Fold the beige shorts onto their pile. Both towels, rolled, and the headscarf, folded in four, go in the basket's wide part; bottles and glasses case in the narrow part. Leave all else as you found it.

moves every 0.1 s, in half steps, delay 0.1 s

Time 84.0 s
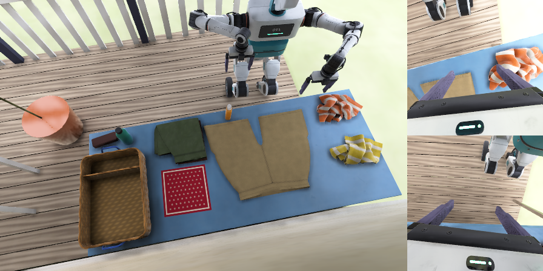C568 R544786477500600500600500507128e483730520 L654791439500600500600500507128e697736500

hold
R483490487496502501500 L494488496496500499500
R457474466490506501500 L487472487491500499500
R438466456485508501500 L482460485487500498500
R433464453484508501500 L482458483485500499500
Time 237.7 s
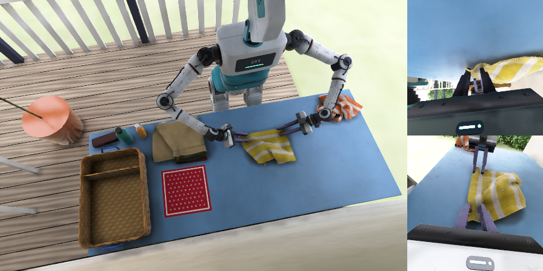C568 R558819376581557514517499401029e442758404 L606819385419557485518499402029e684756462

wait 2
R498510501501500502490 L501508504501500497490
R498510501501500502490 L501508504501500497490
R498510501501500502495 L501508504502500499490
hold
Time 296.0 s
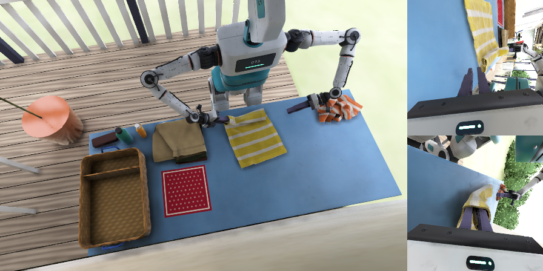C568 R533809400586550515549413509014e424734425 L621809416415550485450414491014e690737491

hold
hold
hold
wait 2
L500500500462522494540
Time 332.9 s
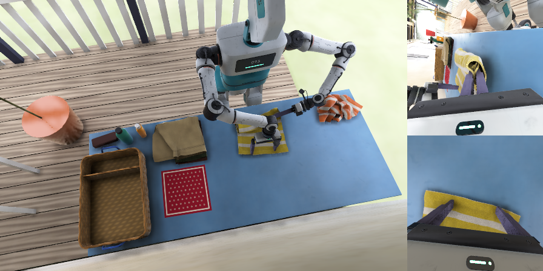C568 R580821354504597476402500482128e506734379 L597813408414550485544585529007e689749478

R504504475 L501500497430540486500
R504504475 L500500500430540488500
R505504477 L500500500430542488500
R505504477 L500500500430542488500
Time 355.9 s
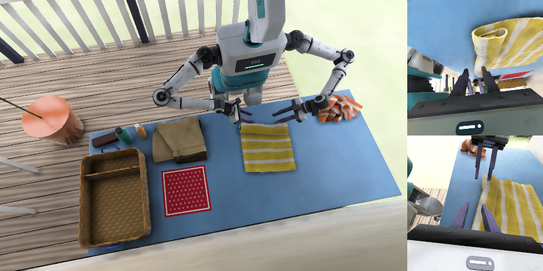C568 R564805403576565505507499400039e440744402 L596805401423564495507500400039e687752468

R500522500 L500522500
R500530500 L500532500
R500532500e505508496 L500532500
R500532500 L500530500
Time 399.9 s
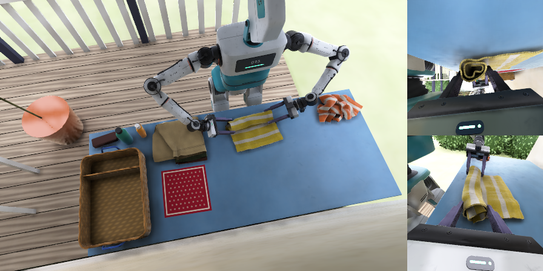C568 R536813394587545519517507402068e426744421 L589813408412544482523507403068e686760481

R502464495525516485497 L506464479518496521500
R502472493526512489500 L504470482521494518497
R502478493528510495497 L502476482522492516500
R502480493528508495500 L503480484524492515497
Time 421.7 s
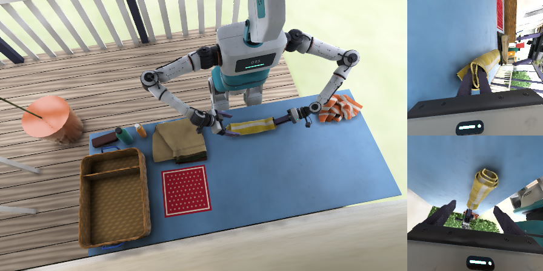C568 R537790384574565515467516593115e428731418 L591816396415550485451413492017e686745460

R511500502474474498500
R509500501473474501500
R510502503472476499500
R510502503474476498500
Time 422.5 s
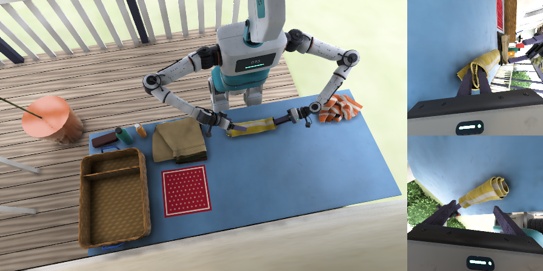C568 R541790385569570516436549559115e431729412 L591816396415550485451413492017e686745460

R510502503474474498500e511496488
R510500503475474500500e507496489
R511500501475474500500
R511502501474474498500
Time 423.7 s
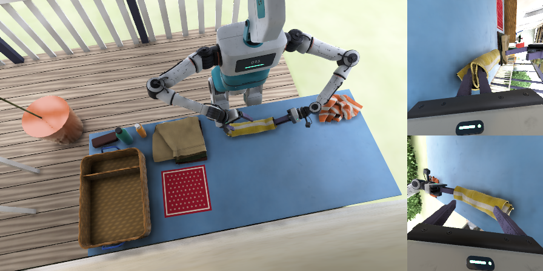C568 R548791387563577512426564478115e437728405 L591816396415550485451413492017e686745460

R505506502478470499500
R505504502479470501500
R506504504479470501500
R506506504478470499500
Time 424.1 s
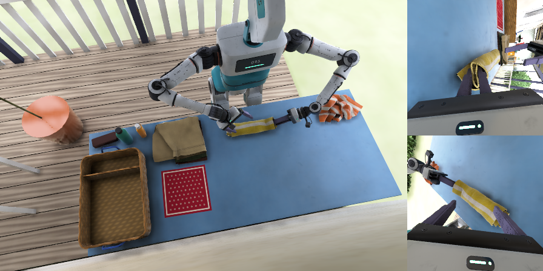C568 R549792387560579514434558452115e439728403 L591816396415550485451413492017e686745460

R505506502478470499500
R505504502479470501500
R505504502479470501500e511490490
R505506502478470499500
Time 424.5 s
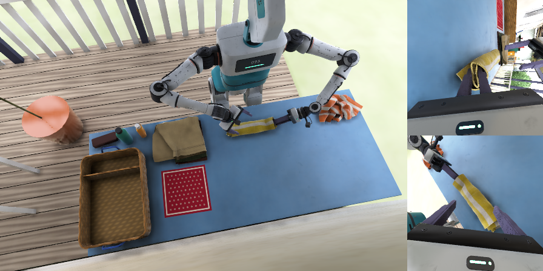C568 R550794388556581514449548429115e442727400 L591816396415550485451413492017e686746460

R506504504480472498500
R505502502489482499500
hold
R500502500500500500500
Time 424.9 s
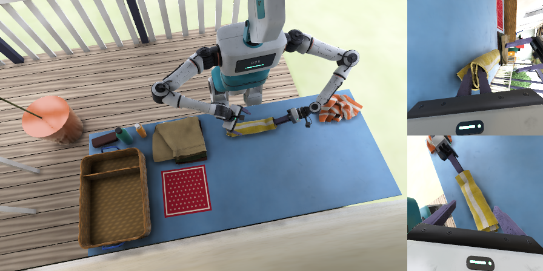C568 R551794389554583514462539416115e443727399 L591816396415550485451413492017e686746461

hold
hold
hold
R503502501491488499500
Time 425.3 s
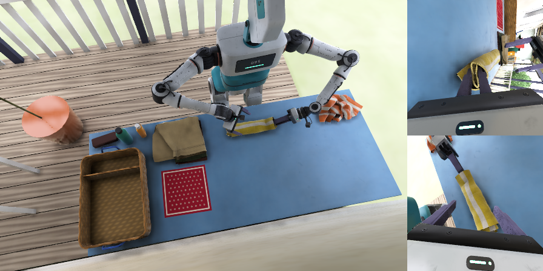C568 R551795389555583514462539416115e443727399 L591816396415550485451413492017e686746461

R505504502481474500500
R505504502479470501500
R505504502478470499500
R505506502478470499500
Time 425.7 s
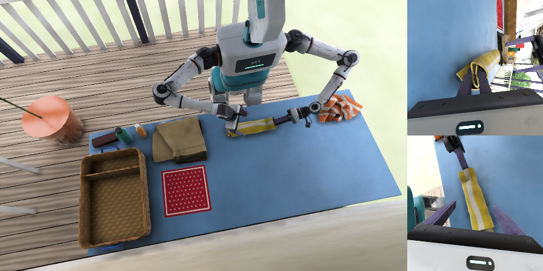C568 R552796389552584513481526405115e445727397 L591816396415550485451413492017e686746461

R507506502478470499500
R507506502478470499500
R505504502479470501500
R505504502477470501500
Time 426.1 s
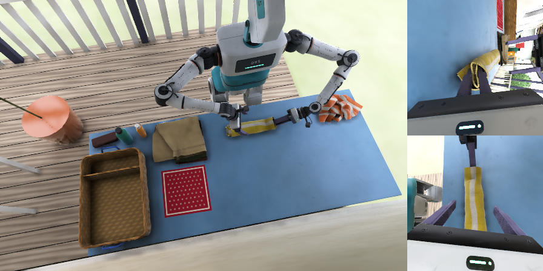C568 R554797390550586511504510401115e447728396 L591816396415550485451413492017e686746460

R507504502478472499500e508494493
R504502501489482499500
hold
R500502500500500500500
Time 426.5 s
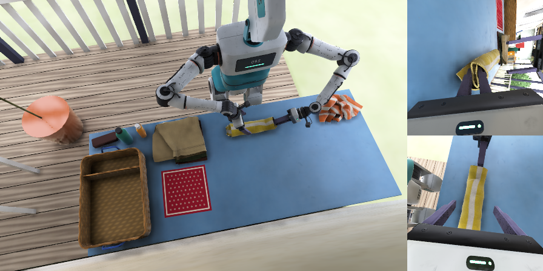C568 R554797390548587509518500402115e448727394 L591816396415550485451413492017e686745460

hold
hold
hold
R509518501
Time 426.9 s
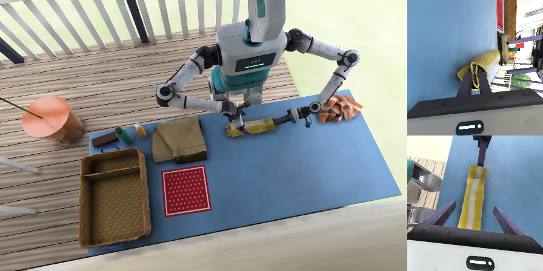C568 R554797390548587509518500402115e448727394 L591816396415550485451413492017e686745460

R520534504
R525540506
R525540506
R523540505
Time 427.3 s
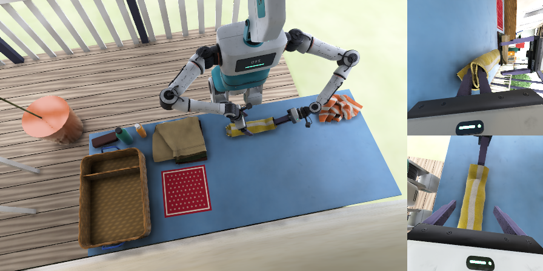C568 R559806391548587509518500402115e454730390 L591816396415550485451413492017e686745460

R523540505e526512483
R523540505e528512484
R525540504
R525538504
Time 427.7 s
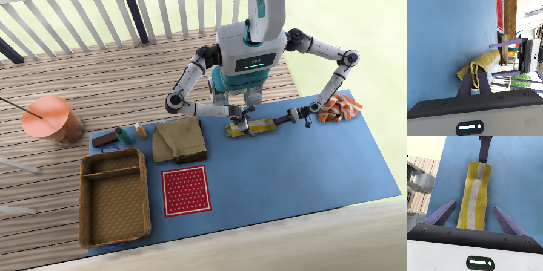C568 R565815392548587509518500402115e460734387 L591816396415550485451413492017e686746460

R522534507
R512522504
R504508501
hold
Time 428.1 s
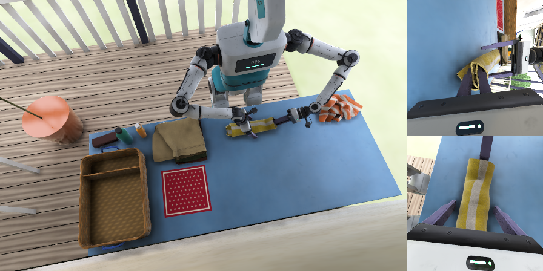C568 R568820393548587509518500402115e464737385 L591816396415550485451413492017e686745460

hold
R500500500500500500460
R500500500500500500460
R500500500500500500460
R500498500500500500460
R500498500500500500478
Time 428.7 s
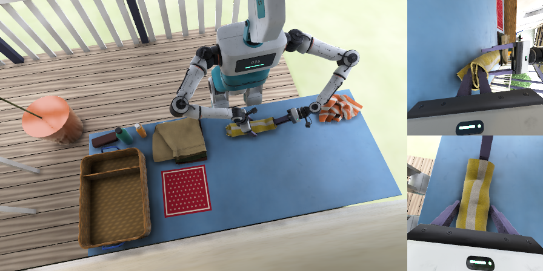C568 R568820393548587509518500402075e464737385 L591816396415550485451413492017e686745460

R500500500
hold
hold
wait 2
R500500500500500500490
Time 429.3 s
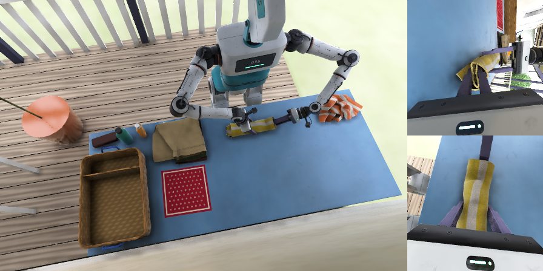C568 R568820393548587509518500402070e464737385 L591816396415550485451413492017e686745460

R500500500500500500490
R500500500500500500490
R500500500500500500490
R499500498500500500490
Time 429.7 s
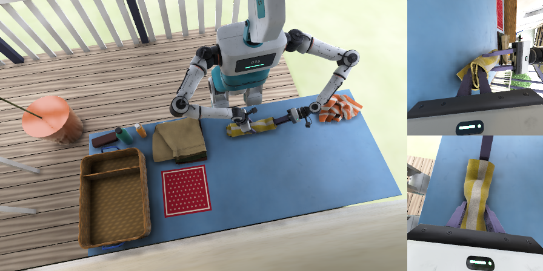C568 R568819393549587509518500402051e464737385 L591816396415550485451413492017e686745460

R499500498500500500490
R499502498500500500491
hold
hold
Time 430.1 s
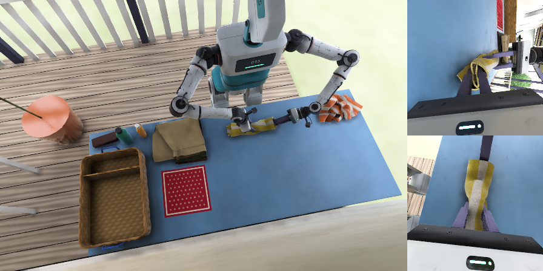C568 R568819393549587509518500402034e464737385 L591816396415550485451413492017e686745460

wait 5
L500500500500500500510
hold
hold
hold
hold
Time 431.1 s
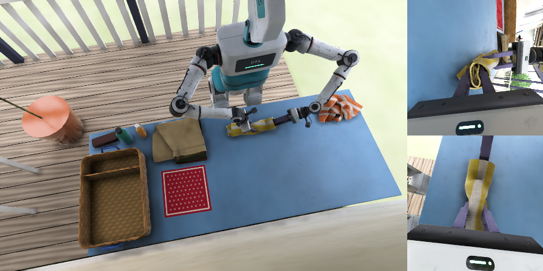C568 R568819393549587509518500402034e464737385 L591816396415550485451413492027e686745460

R500502500
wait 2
L513498502
L525494506
L532492506
L531492504
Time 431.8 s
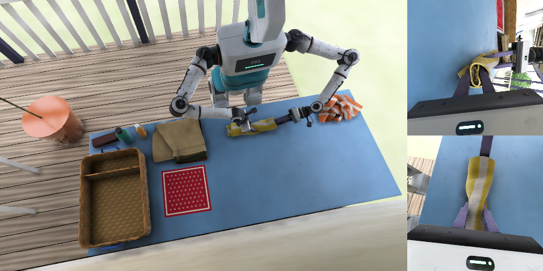C568 R568819393549587509518500402034e464737385 L595815397415550485451413491027e687745464

L529492505
L529492505
L531494504
L531492504
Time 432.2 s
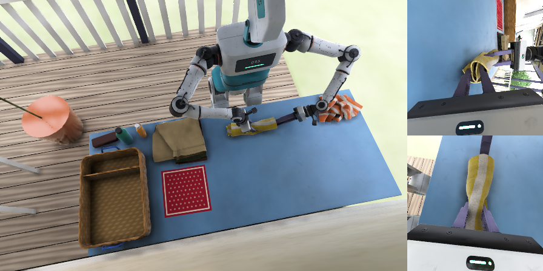C568 R568819393549587509518500402034e464737385 L601813398415550485451413492027e688743468

L527484505500502500500
L527476504497502499500
L527474504
L525474504497502499500
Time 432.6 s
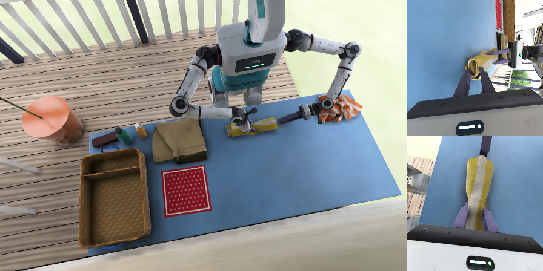C568 R568819393549587509518500402034e464737385 L608809399415550485450414493027e689741473

L525474504
L525474504498502501500
L516484503
hold
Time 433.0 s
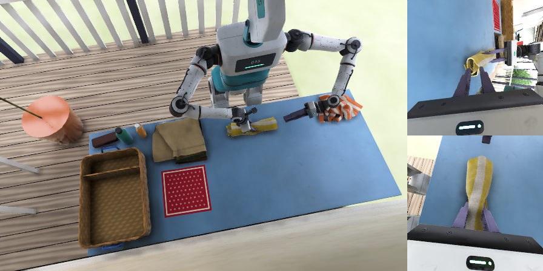C568 R568819393549587509518500402034e464737385 L613804400415550485450414495027e690740476

hold
hold
R499484496498500501493 L516488503493504492500
R498466494 L534474507488510485500
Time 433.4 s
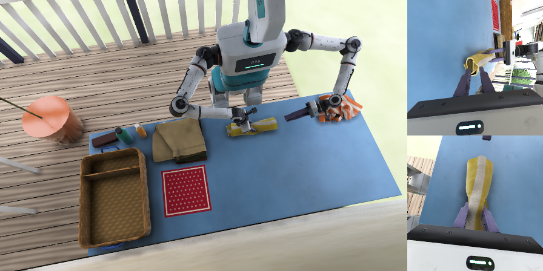C568 R568818393548587509518500402034e463736385 L615803400416552485448415497027e690739477

R500458494 L541466507488512483500
R500458494 L541468507487512481500
R497458492 L541468507485512482500
R497460492502502499500e493476504 L539468508486512484500
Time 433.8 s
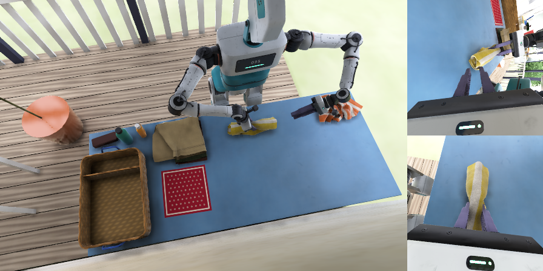C568 R567809391548587508518500402029e462732386 L624795402423562486437423511027e690736483

R491470480502508499500 L534476505486518484500
R484484465500516500496 L527486505484524484500
R479490458500520500509 L525490506483526487500
R481490462500520500500 L525492506483526487500
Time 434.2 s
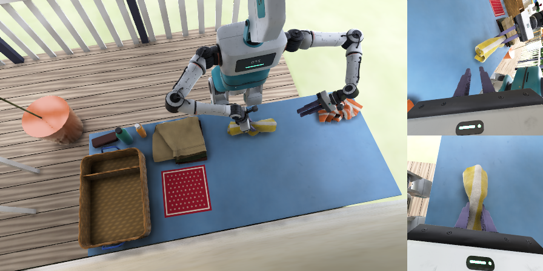C568 R564804385549587504508500400027e458729388 L631791403428569490432433530027e690734484

R488492479 L516496503
R496498493498504501500
L500500500500500500500
R500500500500500500500
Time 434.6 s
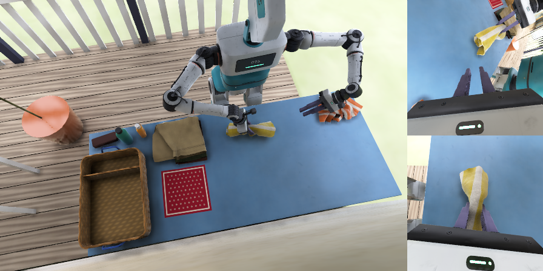C568 R563804382549587501502500400029e456728389 L633791404430571492432437538027e690734483

hold
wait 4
R500500500500500500490
hold
hold
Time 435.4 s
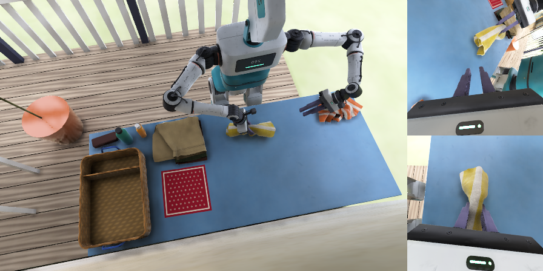C568 R563803382549587501503500400024e456729389 L633791404430571492432437538027e690734483

hold
hold
R500500500500500500495
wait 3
R490494482500510500500 L511496502492512494500
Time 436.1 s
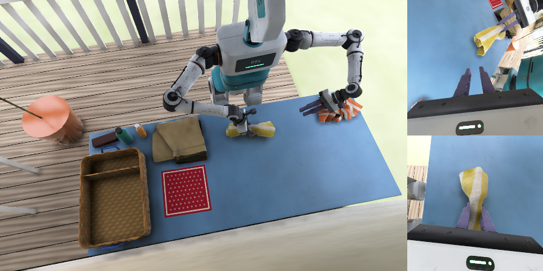C568 R563804382549587502503500400024e456729389 L633791404430571492432437538027e690734483

R482488466500518500500 L523492505485522488500
R478486459499520498500 L527490505482526485500
R478488459500520500500 L528490507482526485500
R478488461498522501500 L528490507482526485500
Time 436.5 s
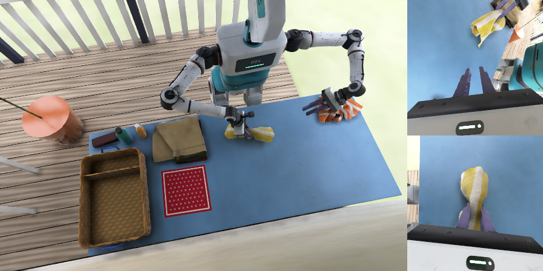C568 R558801374549587495489501401023e453728391 L638788405436577495435450557027e690733483

R478488461498522501500 L527490505482526485500
R478488459500522500500 L527488504482528485500
R478488459500520500500 L527490504484526484500
R478488461500520500500 L529492505484526484500
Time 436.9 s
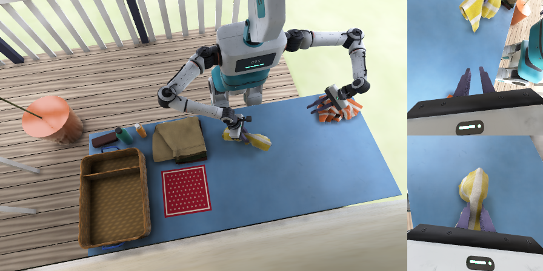C568 R553799365548587487473500404023e450727394 L644786406445583496443466575027e690733484

R478488461499522498500 L529490505483526487500
R478488459497522499500 L527488504483526487500
R476488460498520501500 L527490504482526485500
R476488462500520500500e494486506 L527490504482526485500
